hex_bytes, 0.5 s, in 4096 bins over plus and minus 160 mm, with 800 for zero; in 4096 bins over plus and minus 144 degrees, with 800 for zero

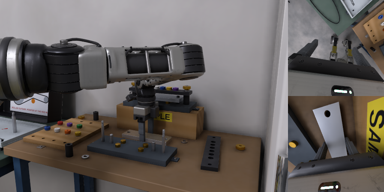R 9 348 929, 1 100 1, 48 -1 88, 56. L -604 103 795, 0 100 0, 98 0 18, 110. Base. Camera 347, 0 21 98, 100 0 0

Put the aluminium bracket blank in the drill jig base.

8017FA80780280180095B800800800800800800000800800800
